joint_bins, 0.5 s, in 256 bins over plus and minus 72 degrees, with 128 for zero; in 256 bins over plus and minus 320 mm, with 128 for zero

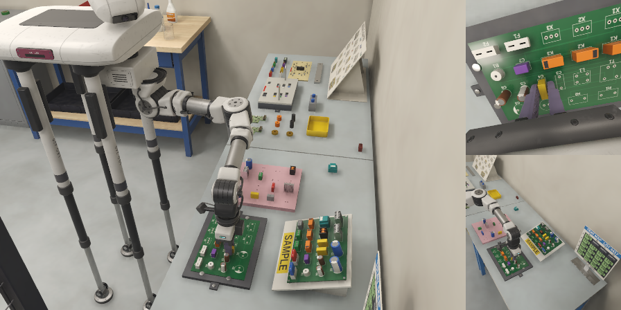R joints 9 96 98 80 83 84 92, 640 -444 15, 1 0 -100, 0 100 0, 16. Torso joints 630. Base. Camera 885 -1240 952, -22 78 -58, 97 24 -4

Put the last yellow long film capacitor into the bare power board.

122 135 122 133 122 134 128 52 128 128 128 128
